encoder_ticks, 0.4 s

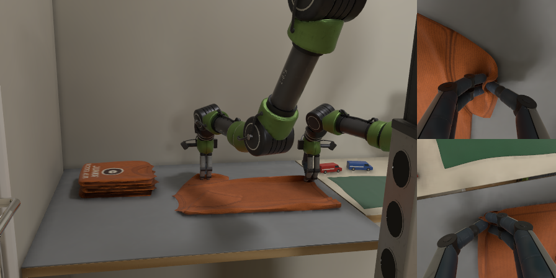R joints -35 26 68 -21 -59 -145, 595 97 825, 0 0 -100, -99 -10 0, 0, tips 0 -6 142, 12 6 144, -12 7 144. L joints 26 22 71 15 -56 156, 621 457 815, 0 0 -100, 99 11 0, 0, tips 0 8 142, 12 -8 144, -12 -9 144. Torso joints 648. Base. Camera -813 463 1307, 97 -1 -24, -1 -100 2
1651,2339,2818,1805,1380,394,0,0,-6,142,12,6,144,-12,7,144,2342,2302,2859,2219,1410,3825,0,0,8,142,12,-8,144,-12,-9,144,648,0,0,2048

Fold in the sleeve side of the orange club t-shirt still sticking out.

1651,2339,2818,1805,1380,394,0,0,10,133,12,-6,139,-12,-6,138,2344,2291,2873,2220,1405,3823,0,0,-5,136,12,2,140,-12,2,140,648,0,0,2048
